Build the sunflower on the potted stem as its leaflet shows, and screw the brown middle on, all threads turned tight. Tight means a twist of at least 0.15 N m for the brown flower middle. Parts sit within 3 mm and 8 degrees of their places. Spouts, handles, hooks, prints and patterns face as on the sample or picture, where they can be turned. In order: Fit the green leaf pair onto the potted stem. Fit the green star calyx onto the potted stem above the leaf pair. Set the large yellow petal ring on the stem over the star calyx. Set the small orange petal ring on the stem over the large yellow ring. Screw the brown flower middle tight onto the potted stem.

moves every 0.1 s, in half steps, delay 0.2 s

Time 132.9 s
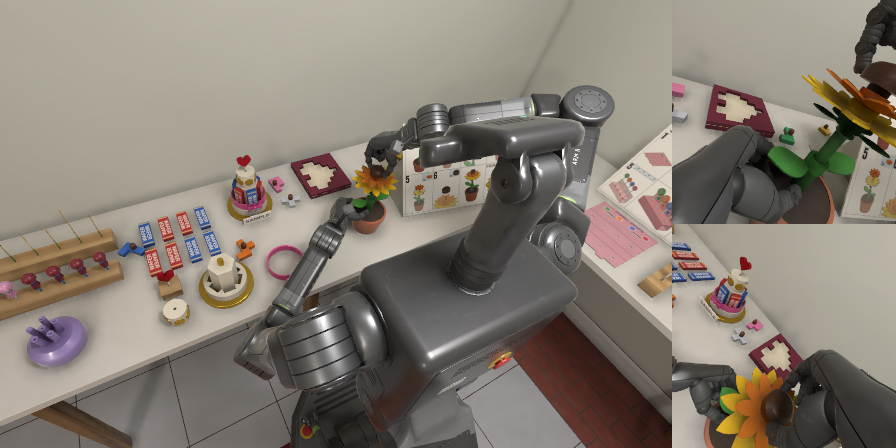C550 R544663436500600500439500579022t514522624i515572625m506544572r490540564l479540558e634597412 L539703433580542543546503411002t520466624i518441624m507457574r490459565l479460559e476700319

R498502496501596498500m500500497r500500497l500500498
R498500496501596498500m500500497r500500497l500500498
R498502499500598500500e421490508
R498502499498598499500m500500497r500501497l500501498
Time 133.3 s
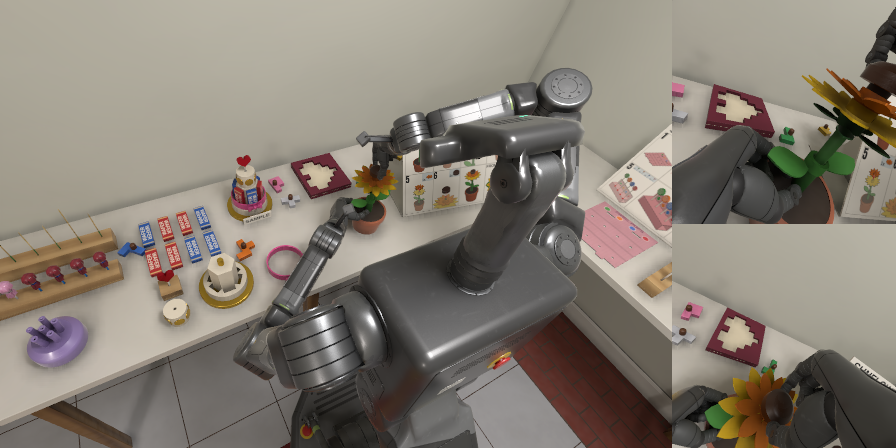C550 R544663436500600500500500600022t514522624i515572625m506544568r490540560l479540555e617590414 L539703433580542543546503411002t520466624i518441624m507457574r490459565l479460559e476700319

R498500496498594499500
R498500496501570498500t503523494m500500497l500501498
R498500496501548498500r499501498l500501498
R499500497500532500500
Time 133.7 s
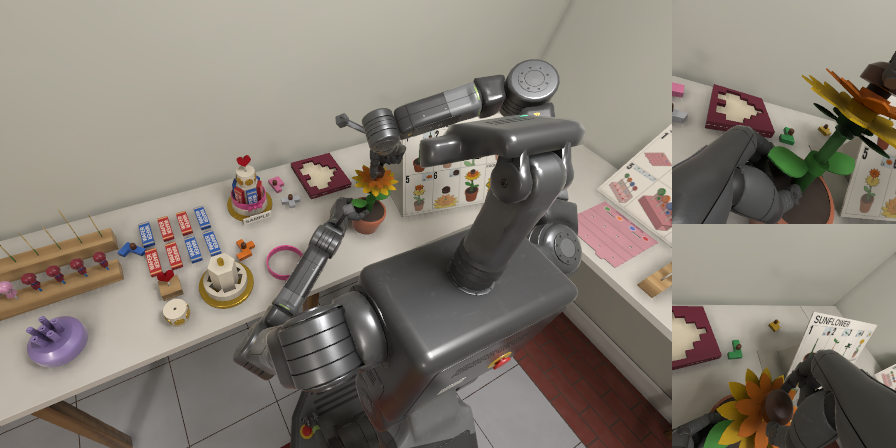C550 R544663436500600500556500583022t515521624i515572625m506544565r490541558l479541553e601589415 L539703433580542543546503411002t520466624i518442624m507457574r490459565l479460559e476699319

R498502499500530500500m500501499r500501499
R497502498500530500500
R498500496500530500500r500502500
R498500496500528500500e496506502
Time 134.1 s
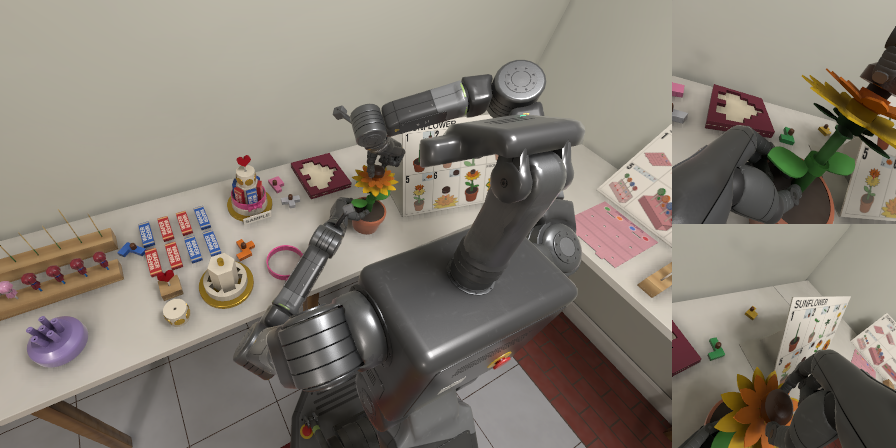C550 R544663436500600500573500568022t515521624i515572625m506545563r490542556l478542551e597590415 L539703433580542543546503411002t520466624i518442624m507457574r490459565l479460559e476699319

R498500499500526500500
R497500498500526500500
R498500496500528500500
R498500496500528500500
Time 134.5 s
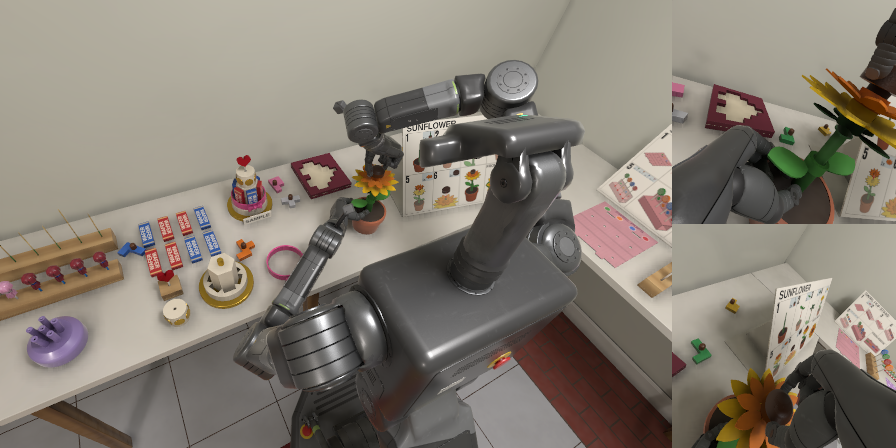C550 R544663436500600500585500553022t515521624i515572625m506545563r490543556l478542551e593590415 L539703433580542543546503411002t520466624i518442624m507457574r490459565l479460559e476699319

R498500499500526500500
R498500499500526500500e499504502
R499500497500526500500e497496498
R497500498500526500500
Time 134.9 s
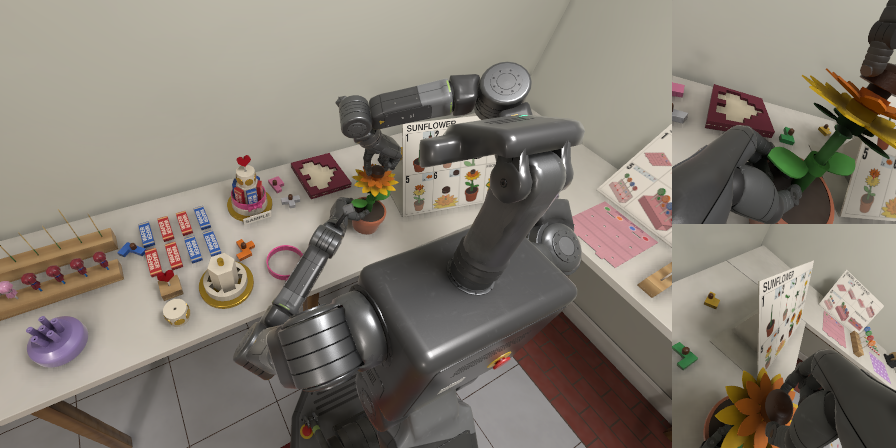C550 R544663436500600500593500537022t515521624i515572625m506545563r490543556l478542551e591591415 L539703433580542543546503411002t520466624i518442624m507457574r490459565l479460559e476699319

R497500498500524500500e497502501
R498502499500524500500
R499500497500528500500
R499500497500542500500
